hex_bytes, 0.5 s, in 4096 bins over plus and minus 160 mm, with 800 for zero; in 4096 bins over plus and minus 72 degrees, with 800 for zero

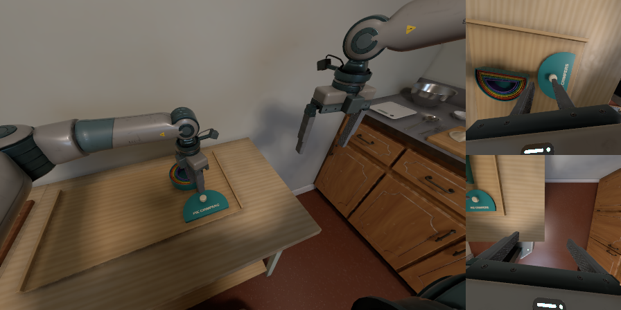R 257 310 397, 0 100 0, 97 0 23, 128. L -132 503 409, 0 100 0, 64 0 -77, 46. Base. Camera 592, 0 66 75, 100 0 0

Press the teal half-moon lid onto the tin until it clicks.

8008008008008008000008218C98168048058E9A36800800800
